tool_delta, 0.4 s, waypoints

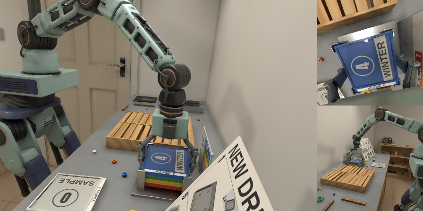R 46 351 486, 0 100 0, 99 0 -12, 129. Base. Camera 1178, 2 29 96, 100 -7 0

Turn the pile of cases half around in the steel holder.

R502499496500500500489 B500500500
